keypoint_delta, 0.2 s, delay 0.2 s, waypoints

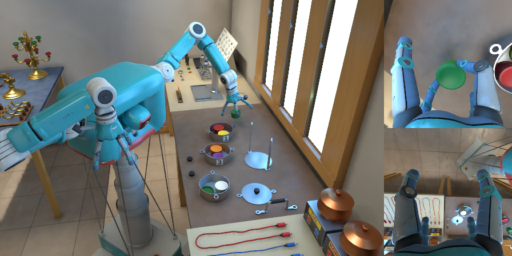R -261 599 797, 0 100 0, 56 0 83, 126, tips 0 -73 123, 72 0 123, 0 72 123, -72 0 123. L 227 895 1562, 25 97 1, 2 1 -100, 49, tips 0 31 123, 83 0 119, 0 -31 123, -81 0 119. Base. Camera 1761, -1 54 84, 100 3 0

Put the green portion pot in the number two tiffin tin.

R501500500499500500499501500 L483487452500501514501501485t500486495i496500502m500520492r502500501 B500500499
